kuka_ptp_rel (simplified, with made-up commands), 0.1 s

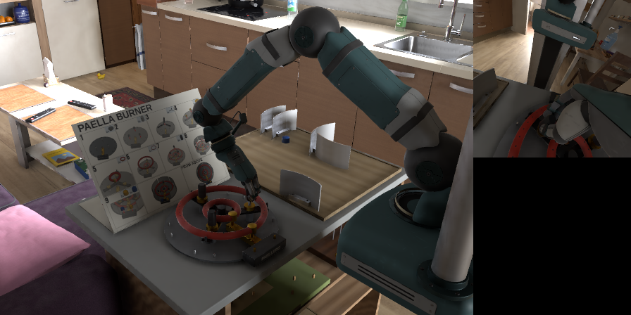R joints -12 47 90 76 -145, 489 57 103, 5 -34 -94, -95 27 -15, 13, tips 16 32 124, 24 59 126, 6 61 125. Torso joints 653. Base. Camera -238 819 751, 63 -62 -46, -70 -72 1

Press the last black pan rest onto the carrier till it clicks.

GRIP(0.1)
